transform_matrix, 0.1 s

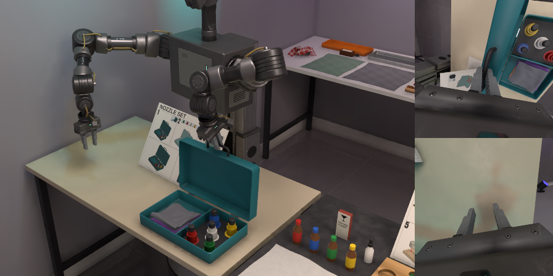R 518 -280 123, 0 0 -100, 99 12 0, 40. L 323 352 300, -37 -4 -93, 92 11 -37, 10. Base. Camera 1457 1598 1230, -58 -67 -47, -75 66 -2
right matrix: -0.122 0.993 0.002 0.518 0.993 0.122 0.002 -0.280 0.002 0.002 -1.000 0.123; gripper: 0.040
left matrix: -0.119 0.923 -0.367 0.323 0.993 0.111 -0.043 0.352 0.001 -0.369 -0.929 0.300; gripper: 0.010
base: 0.000 0.000 0.000

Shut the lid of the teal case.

right matrix: -0.122 0.993 0.001 0.518 0.993 0.122 0.002 -0.280 0.002 0.001 -1.000 0.122
left matrix: -0.118 0.927 -0.356 0.343 0.993 0.110 -0.042 0.355 0.000 -0.359 -0.933 0.302; gripper: 0.008
